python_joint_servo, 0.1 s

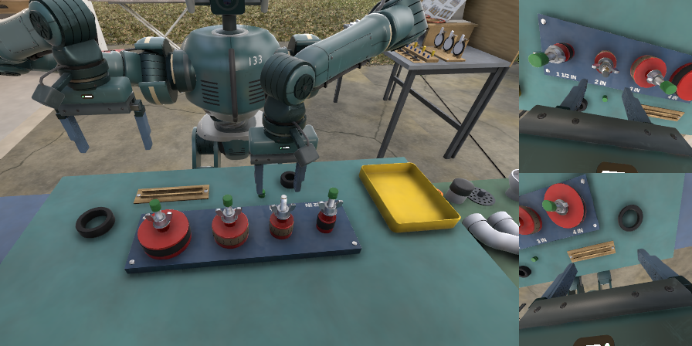R joints 124 54 -95 109 -64 104 -122, 388 -234 186, 0 0 -100, -1 -100 0, 110. L joints 125 20 -116 89 -56 81 -123, 469 74 123, 0 -1 -100, -1 -100 1, 63. Torso joints 268. Base. Camera 837 -4 473, -76 8 -65, 10 99 1
right.servo_j([2.156, 0.938, -1.660, 1.896, -1.116, 1.820, -2.134])
right.gripper.move(0.110)
left.servo_j([2.187, 0.354, -2.019, 1.545, -0.976, 1.407, -2.139])
left.gripper.move(0.063)
torso.move(0.268)
base.move(0.000, 0.000, 0.000)

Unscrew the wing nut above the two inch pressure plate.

right.servo_j([2.157, 0.939, -1.659, 1.896, -1.115, 1.821, -2.133])
left.servo_j([2.127, 0.333, -2.041, 1.459, -1.011, 1.391, -2.198])
